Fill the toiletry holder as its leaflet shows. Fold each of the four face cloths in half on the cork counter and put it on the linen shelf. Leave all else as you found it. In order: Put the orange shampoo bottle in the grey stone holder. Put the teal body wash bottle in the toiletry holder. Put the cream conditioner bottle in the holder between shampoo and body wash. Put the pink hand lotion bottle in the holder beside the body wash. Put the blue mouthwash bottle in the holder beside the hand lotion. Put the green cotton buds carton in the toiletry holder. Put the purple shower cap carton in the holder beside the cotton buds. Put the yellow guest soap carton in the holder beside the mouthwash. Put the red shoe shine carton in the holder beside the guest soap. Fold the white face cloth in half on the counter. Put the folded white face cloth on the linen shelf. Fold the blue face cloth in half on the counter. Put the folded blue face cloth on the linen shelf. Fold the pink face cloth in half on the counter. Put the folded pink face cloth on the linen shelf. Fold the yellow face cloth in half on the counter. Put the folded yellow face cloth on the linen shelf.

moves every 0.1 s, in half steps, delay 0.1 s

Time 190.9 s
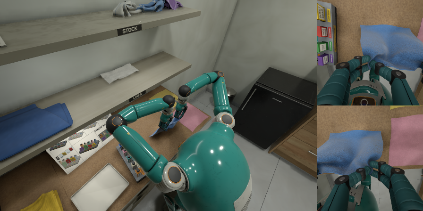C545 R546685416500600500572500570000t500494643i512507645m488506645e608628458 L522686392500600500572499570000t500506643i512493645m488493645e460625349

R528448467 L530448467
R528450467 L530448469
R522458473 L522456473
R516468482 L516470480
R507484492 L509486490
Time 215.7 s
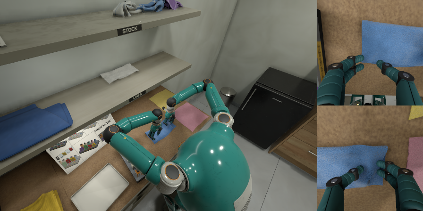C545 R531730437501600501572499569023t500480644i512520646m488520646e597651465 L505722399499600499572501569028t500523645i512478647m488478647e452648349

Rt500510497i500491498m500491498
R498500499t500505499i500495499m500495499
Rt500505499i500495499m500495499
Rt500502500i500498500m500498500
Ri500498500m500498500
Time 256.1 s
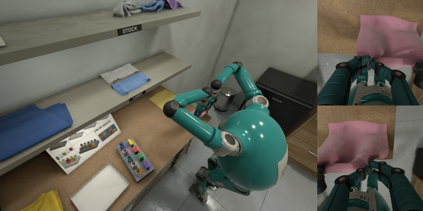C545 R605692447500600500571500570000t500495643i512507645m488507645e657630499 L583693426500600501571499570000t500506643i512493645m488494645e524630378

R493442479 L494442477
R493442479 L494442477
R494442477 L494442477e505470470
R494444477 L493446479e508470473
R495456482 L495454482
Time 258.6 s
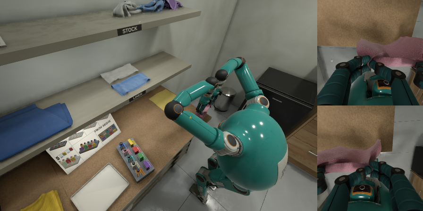C545 R602671438500600500571500570000t500495643i512507645m488507645e653620493 L581671417500600500571500570000t500506643i512493645m488494645e524621368

R497516503e500500500 L498516501
R494526507 L494526507
R489532509 L489532509
R485534516 L483534514
R479528521 L479530521
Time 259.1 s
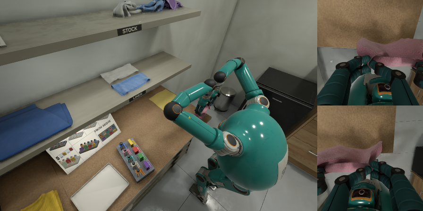C545 R601677440500600500571500570000t500495643i512507645m488507645e653623494 L579678419500600500571500570000t500506643i512493645m488494645e523625369

R476524524 L476526524
R474524526 L474522526
R474522526 L474520526
R474522526 L474522526
R474522526502500501500 L473522528
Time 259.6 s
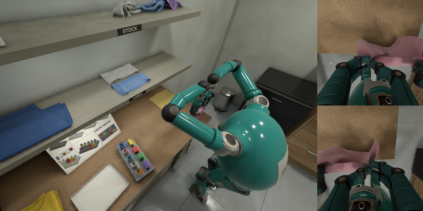C545 R594683447500600499571500570000t500495643i512507645m488507645e650628496 L572684426500600500571500570000t500506643i512493645m488494645e521630371

R476524526 L474522526
R475522528 L474522526501500502500e498510506
R476522526501500502500e495512503 L474524526e498508506
R474524526e492508500 L474522526
R474522526 L474522526502500501500
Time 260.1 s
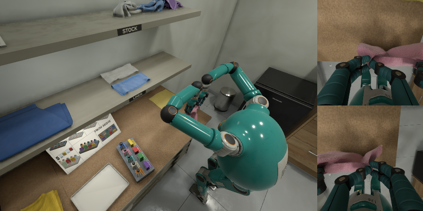C545 R587690454499600501571500570000t500495643i512507645m488507645e648632497 L565690433499600500571500570000t500506643i512493645m488494645e520634373

R476526526502500501500 L476524526
R476524526 L476524526501500502500
R476522526501500502500 L474524526501500502500
R476522526501500502500 L474524526
R474524526 L474524524504500501500
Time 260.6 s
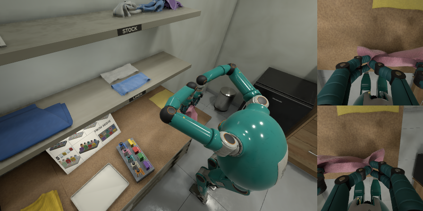C545 R580696461498600501571500570000t500495643i512507645m488507645e646636498 L558697440499600501571500570000t500506643i512493645m488494645e519638376

R474524526503500503500 L474522524503500503500
R476524526 L474524526
R476524524 L476524526501500502500
R476524526503500503500 L476524526503500503500
R476524526 L476524524503500503500
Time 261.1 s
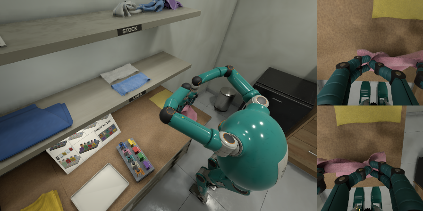C545 R573703468497600503571500570000t500495643i512507645m488507645e643641497 L551703447497600503571500570000t500506643i512493645m488494645e519643378

R476526524503500503500 L474524524503500503500
R476526524 L474524526
R476524526503500503500 L474524526503500503500
R474524526 L476524524e503510511
R474524526503500503500 L476524524503500503500e504508514
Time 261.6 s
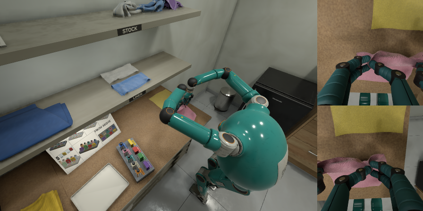C545 R566709475495600506571500570000t500495643i512507645m488507645e639646497 L544710454494600505571500570000t500506643i512493645m488494645e520647381

R478524525503500503500 L476524524
R482518520 L480518519
R485514515 L485512515502500501500
Re497498497 L492508506
L498504501
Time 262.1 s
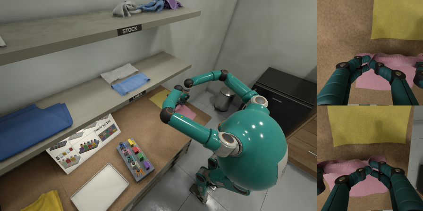C545 R561715480493600507571500570000t500495643i512507645m488507645e637648496 L539715459493600507571500570000t500506643i512493645m488494645e520649384

R500498500
hold
hold
hold
R506496495 L506496493500498500500
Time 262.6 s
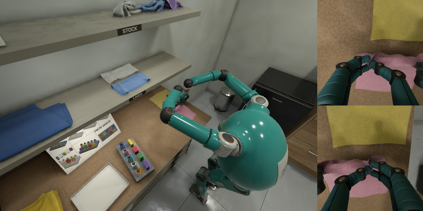C545 R561715480493600507571500570000t500495643i512507645m488507645e637648496 L539715459493600507571500570000t500506643i512493645m488494645e521649384

R514494489498498499500 L514494489498498499500
R521492483497498497500 L521492483497498497500
R526492481495498494500 L529492479495498496500
R529496477495498494500 L532496476495498496500
R532502476 L533502472495498494500
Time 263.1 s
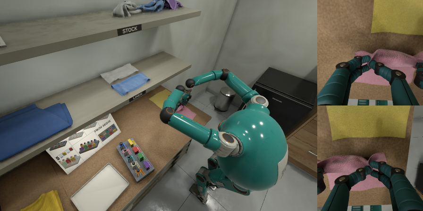C545 R566713476496600504570500571000t500495643i512507645m488507645e640647497 L545714455495600504570500572000t500506643i512493645m488494645e520648383

R533508474497498497500 L531506472
R531510472495498496500 L531510472497500497500
R531514472495500494500 L529516471495500496500
R531516473 L529518471
R530520475497500497500 L529520473497500497500
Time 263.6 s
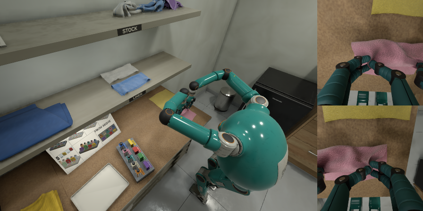C545 R575716468499600501569500572000t500494643i512507645m488507645e643648499 L554717447498600501569500572000t500506643i512493645m488494645e519649380

R528520475 L526520474
R525522478499500498500 L523520478499500498500
R523520479t500515492 L521520479
R520522481e502500501 L519522478
R520524483 L518524480
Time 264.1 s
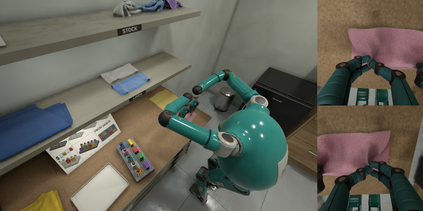C545 R582722462500600500569500572000t500495643i512507645m488507645e645649500 L560723440500600500569500572000t500506643i512493645m488494645e518651379

R517522484 L515522484
R515520485 L513522485
R512518489 L510518488e501502502
R509518490 L509516490
R506514493 L506512493
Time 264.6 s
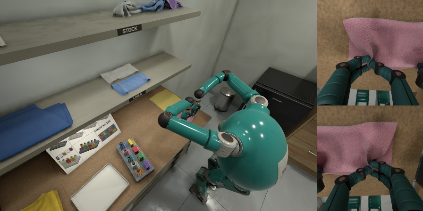C545 R585727459500600500569500572000t500495643i512507645m488507645e645651501 L564728437500600500569500572000t500506643i512493645m488494645e518653379

R505510497 L504510495
L501506498
hold
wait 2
R499496502 L500502500
R499490502 L500504500
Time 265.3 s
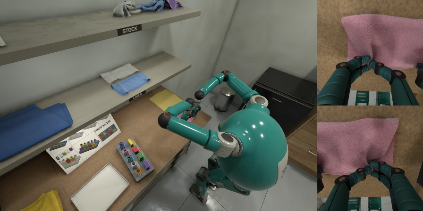C545 R586729458500600500569500572000t500495643i512507645m488507645e645652501 L564729436500600500569500572000t500506643i512493645m488494645e518654379

R499482502 L500508500
R499478502 L501508498499500502500
R499482502 L501508498
R500490500 Lm500512495
R498498499 L497506497t500490495i500509496m500508497
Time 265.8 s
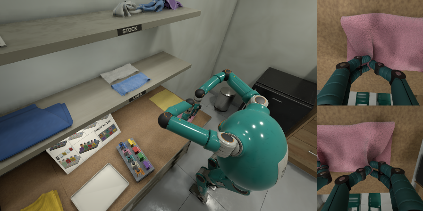C545 R586724459500600500569500572000t500494643i512507645m488506645e646650501 L564731436499600500570501572000t500506643i512493645m488494645e518655380

R499502498 L495504496t500501500i500500499m500499500
R499506498 L495504496t500507502i500494501m500494501
R499508498 L495502494t500510503i500492502m500492502
R497508497m500488494 L495502494t500511503i500491501m500491501
R497506497 L497502497t500512503i500493501
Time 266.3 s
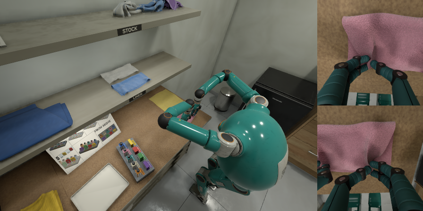C545 R585725458500600500569500572000t500495643i512507645m488506645e644651500 L563731435499600500570501572006t500511644i512488646m488488646e517655378

R497506497 L497504497t500512502i500493500
R497506497 L497504497t500513502i500493500m500496500
R497506497 Lt500512502i500493501
R497508497 L498504499t500513502i500492501m500496500
R499508498 L497504497i500496500
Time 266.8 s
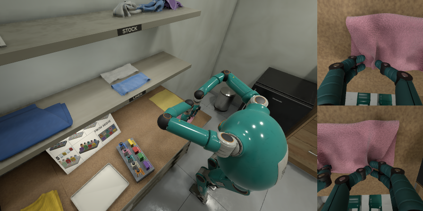C545 R584727457500600500569500572000t500495643i512507645m488506645e643652500 L562731434499600500569501572025t500522645i512478647m488481647e517655377

R499506498 Lt500512501m500496500
R497506497 L498504499
R496508499i500487494 L498504499t500511501i500499500m500496500
R498508499 L499502498t500509501
R499508498 L499502498t500509501i500498500m500497500
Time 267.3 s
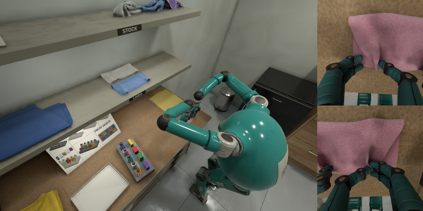C545 R584729456500600500569500572000t500495643i512507645m488506645e642653500 L561731433499600500569501572037t500530645i512475646m488476647e516655376

R499508498 L498502499t500507501i500498500
R499506498 Lt500505501i500501500m500501500
Lt500496499i500505499m500505499
Lt500489498i500509498m500509498
Lt500483496i500512497m500512497
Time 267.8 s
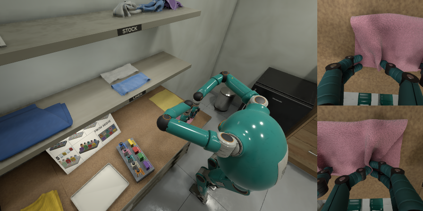C545 R583730456500600500570500572000t500495643i512507645m488506645e642654499 L561731433500600500569500572037t500531645i512477646m488477646e516655376

Lt500498501i500495501m500495501
Lt500504502
Lt500507503
L500502500t500507502
R502502501 Lt500507502
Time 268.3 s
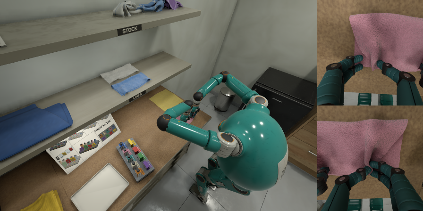C545 R583730456500600500569500572000t500495643i512507645m488506645e642653499 L561731433499600500569501572033t500524645i512474647m488474647e516654375

R501504502t500512494i500489495m500490496 Lt500507502
R503504503t500509496i500492497m500493497 Lt500508502
R505504506501500498500t500507497i500493497m500494498 Lt500508502
R505504506t500503499i500496499m500497499 Lt500508502
R505504506t500496501i500502500m500503500 Lt500508502
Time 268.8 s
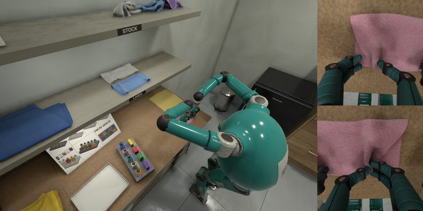C545 R584730456501600500569499572000t500494643i512507645m488506645e642654500 L561731432499600500569501572035t500526645i512474647m488474647e516654375

R506504508t500491502i500506501m500507501 Lt500509502
R506504508t500490502i500508501m500508501
R506502508t500490502i500509501m500508501
R506502508t500489502i500511502m500509502 Lt500509501
R506502508t500490502i500510502m500508502
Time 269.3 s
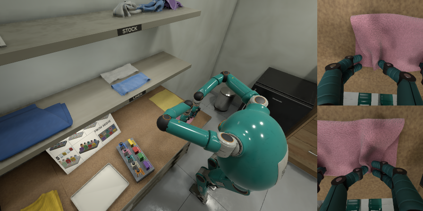C545 R585730458501600500569499572012t500485645i512513646m488514646e644654501 L561731432499600500569501572036t500527646i512474647m488474647e516654375

R505504506t500490501i500511501m500509501
R505504506t500491501i500510501m500508501
R505504506t500490501i500511501m500509500 Lt500506501
R505504506
R505504506t500491501i500510501m500508500 Lt500505501
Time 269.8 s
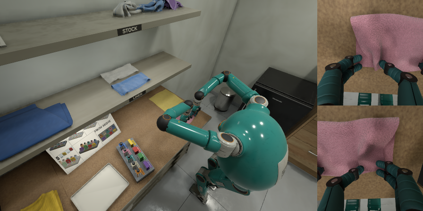C545 R587730459501600500569499572030t500476645i512523646m488523646e645653501 L561731432499600500569501572039t500529646i512474647m488474647e516654375

R506504508
R506504508t500492501i500509501m500507501
R505504506m500505500 Lt500504501
R505504506t500504499i500499500m500498500
R505504506t500511497i500492498m500491498
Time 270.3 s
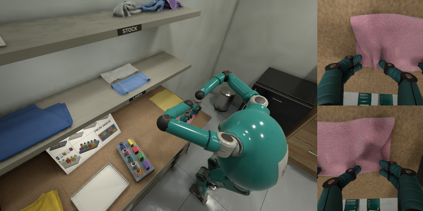C545 R588730460501600500569499572043t500469646i512529646m488530647e647653502 L561731432499600500569501572038t500529645i512474647m488474647e516654375

Rt500519495i500486497m500486497
Rt500520494i500485496m500485496 Lt500504501
R499502502t500511497i500490498m500491498 Lt500503501
Rt500502500i500496500m500497500
Rt500497503i500500502m500500502
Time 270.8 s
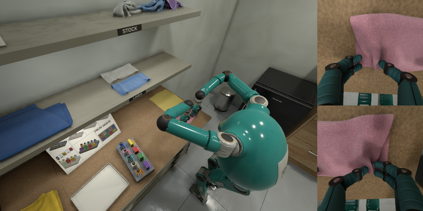C545 R589731461501600500569499572008t500489640i512514643m488514643e648654502 L561731433500600500569500572038t500529645i512474647m488474647e516654375

Rt500496503i500502502m500502502
Rt500496503i500502502m500502502
hold
Lt500503501
Lt500502501i500501500m500501500
R500500500t500497501i500502501m500502501 L501500502t500499500i500502500m500502500
R500496500 L501498502t500493499i500506499m500506499
R500494500t500493501i500506501m500505501 L501496502t500499500i500501500m500501500
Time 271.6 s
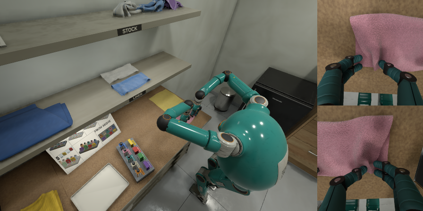C545 R588730461501600500569499572015t500484644i512516646m488517646e648653502 L561731433500600500569501572034t500527645i512476646m488476647e516654375

R498494499t500496501i500503501m500502501 L503494503t500493499i500504499m500505499
R498496499t500497501i500503501m500502501 L503496503t500497500i500503500m500503500
Ri500500501m500499500 L503498505t500497499
Rt500503499i500497499m500497499 L503500505t500493498i500506499m500506499
R498500499t500509497i500492497m500492497 L505500504t500500501i500499500m500499500
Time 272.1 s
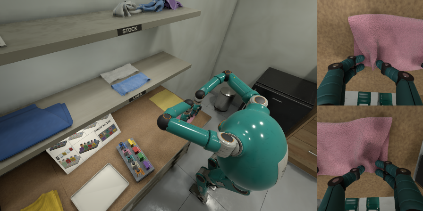C545 R588729461501600500569499572022t500480645i512519647m488519647e648653502 L562730434499600500569501572023t500521644i512481646m488481646e517654377

R499500498t500515495i500488496m500488496 L505500504t500497500i500502500m500502500
Rt500514494i500489496m500489496 L503500503t500500501i500502501m500502501
Rt500498503i500501502m500501502 L503500503t500496501
Rt500494503i500504502m500504502 L503500503i500504501m500504501
R498500499t500498502i500501501m500501501 L505500504t500496500i500505500m500505500
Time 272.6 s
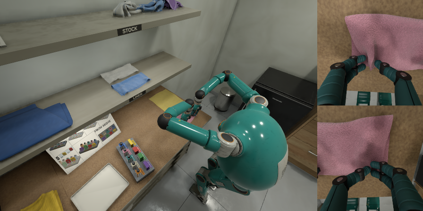C545 R588729461501600500569499572005t500489644i512511645m488511645e647653502 L563730435499600500570501572016t500517646i512483647m488484647e517654378

Rt500498501i500502501m500502501 L505502504t500495500i500505500m500506500
Rt500503500i500498500m500498500 L503502503t500495500i500506500m500506500
Rt500500502i500499502m500499502 L503500503t500495500i500505500m500506500
Rt500502501i500497501m500497501 Lt500495500i500506500m500506500
Rt500502501i500497501m500497501 L501500502t500495500i500506500m500506500
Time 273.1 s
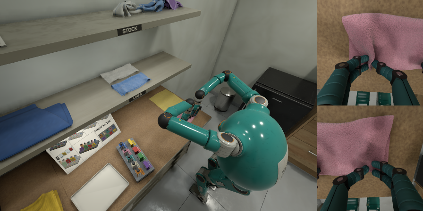C545 R588729461501600500569499572004t500489645i512511647m488511647e647653502 L564730436499600500569501572002t500510646i512491647m488492647e518654379

Rt500504500i500495500m500495500 Lt500495500i500506500m500506500
Rt500504500i500495500m500495500 Lt500494499i500506499m500507499
Rt500504500i500494500m500494500 Lt500496498i500503498m500504498
R499500498t500504501i500494500m500494500 Lt500489495i500509496m500510495
R498496499t500504500i500495499m500495499 L498496501t500484492i500513494m500514493
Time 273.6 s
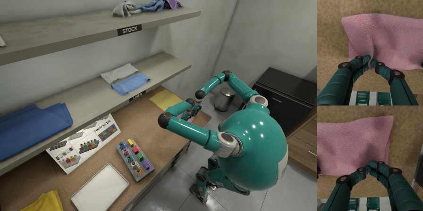C545 R588729460501600500569499572000t500494646i512504647m488504647e647653502 L564730436499600500570501572000t500509646i512494647m488494648e518654379

R498490501t500502499i500497499m500497499 L498490501t500481490i500515493m500516492
R498482501t500509495i500492496m500492496 L497484503i500515493
R496478501t500515492i500487494m500487494e501480498 L499478504m500515493
R495476503t500517491i500486493m500486493 L498476506t500482491
R495476503 L497476503
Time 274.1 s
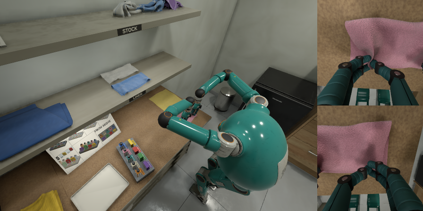C545 R587724461501600500569499572000t500497645i512501646m488501646e647649501 L564725437499600500569501572000t500508646i512495647m488495647e518652379

R495480503 L497480503
R498486501t500498500i500503500m500503500 L497486503
hold
Rt500498500 L500498500
Rt500501499i500499499m500499499
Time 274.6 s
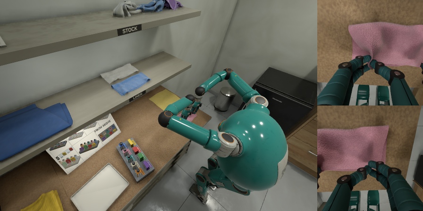C545 R586721461501600500569499572000t500495645i512504646m488504646e647648501 L563722437499600500569501572000t500508646i512495647m488496647e518651379

Rt500502499i500498499m500498499
Rt500503499i500497499m500497499
R496500505 L498498501
R490500514 L494492505
R488500521i500499499m500499499 L493490504t500483492i500513494m500513494
R488500521t500499500i500502500m500502500 L494492500t500490495i500507496m500506496
R491500518t500493500i500507500m500507500 L494496498t500501499i500497499m500496499
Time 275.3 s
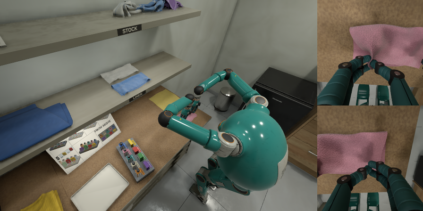C545 R584721465501600500569499572000t500495645i512504646m488504646e647648501 L562720438499600500569501572000t500508646i512494647m488495647e518650378

R492500514t500489500i500510500m500510500 L495498496t500507500i500491500m500491500
R492502514t500492501i500507501m500507501 L495500494t500506500i500493500m500492500
R492502514t500491501i500509501m500509501 L495500494t500510500i500489500m500489500e499494496
R491500516i500507500m500507500 L495500496t500506500i500494500m500494500e499494496
R491500516t500493500i500508500m500508500 L495498496t500507500i500493500m500493500e499498496
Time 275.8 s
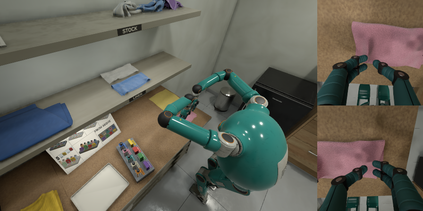C545 R582721469501600500569499572016t500483646i512516647m488516647e647649501 L560720436499600499569501572017t500518645i512483647m488484647e517649377

R492500514t500495500 L495498494t500505500i500495500m500495500e500494494
R494502515t500494500i500506500m500507500 L495500494t500506500i500494500m500493500e498498493
R494500513t500495500 L497500497i500495500m500495500
Ri500503500m500503500 Lt500503500
R498498501
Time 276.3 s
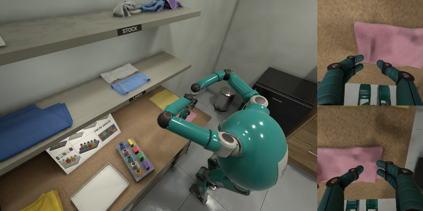C545 R580721472501600500569499572031t500475646i512523647m488524647e647650501 L559720436499600500569501572031t500525646i512476647m488476647e517649375

hold
hold
R498502501i500501500m500501500 L492502506t500501500m500499500
R494502505t500498500i500503500m500502500 L483504514t500502500i500498500m500498500
R491504508500502500500 L475506522500502500500
R489504509t500497500i500503500m500503500 L469508528t500502500i500497500m500498500
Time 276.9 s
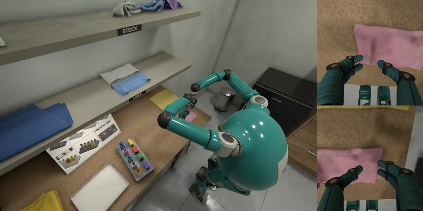C545 R579721473501600500570499572034t500474646i512525647m488525647e646650501 L557720438499600500570501572035t500526646i512475647m488475647e517649376

R489504509500502500500 L464510531500502500500t500502500m500498500
R489506509500502500500t500498500i500502500m500502500 L464510531500502500500t500502500i500498500m500498500
R489508509 L467512528500502500500
R490510507502502501500 L474514524
R492514506 L481520515
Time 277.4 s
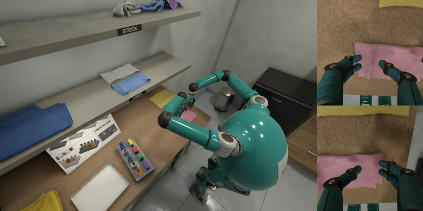C545 R576723475501600500571499571040t500471646i512528647m488528647e644651501 L548723446500600499571501570040t500529646i512472647m488472647e518653379

R494516505 L487522509
R495514503 L492518506
R498510501 L496512505
R499506502
R500502500 L500502500
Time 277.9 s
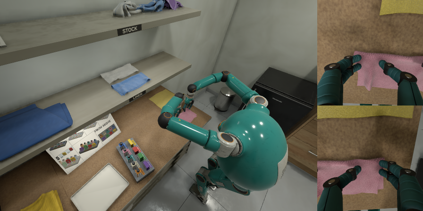C545 R575727476501600501571499570040t500471646i512528647m488528647e643653500 L545728448500600499571501570040t500529646i512472647m488472647e518655380

hold
hold
R500504500 L500504500
R500508500 L500508500
R500512500 L500512500
R500514500 L500514500
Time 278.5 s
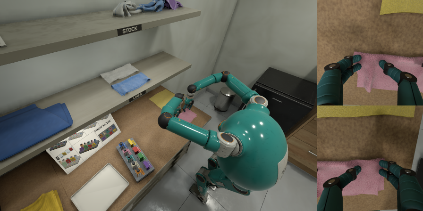C545 R575728476501600501571499570040t500471646i512528647m488528647e643654500 L545729448499600499571501570040t500529646i512472647m488472647e518656380

R500512500 L500512500
R499512502 L499510502
R499512502 L499508502
R499508502 L499508502t500502500
hold
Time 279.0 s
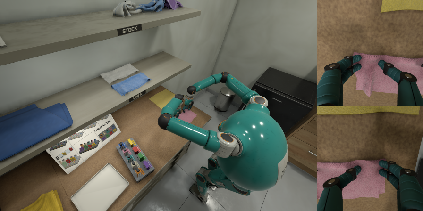C545 R574730476501600501571499570040t500471646i512528646m488528647e643655500 L546731448499600500571501570039t500528645i512472647m488472647e518657380

hold
Ri500501500m500501500 Lt500503501
hold
Rt500501500m500499500 Lt500502501i500501500
R499506502t500504499i500497500m500497500 Lt500497500i500503500m500503500
Rt500506498i500495499m500495499 L501506502t500494499i500505499m500505499
R498506499 Li500505499
Rt500505499 L501506502t500495499i500505499m500506499
R498504499t500504500m500496500 L501506502t500496499
